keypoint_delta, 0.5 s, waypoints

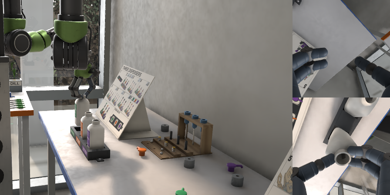R -250 302 1374, -4 100 -7, -53 -8 -85, 18, tips 0 -17 129, 12 18 131, -12 18 131. L -388 222 1631, 0 100 0, -87 0 50, 45, tips 0 32 130, 12 -31 131, -12 -31 131. Base. Camera 464, 1 20 98, 100 -5 0

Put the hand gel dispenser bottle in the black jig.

R501511500489498490506501515t500511495i500487493m500489494 L499500499506500499499500504t500500500i500500499m500500499 B500500500
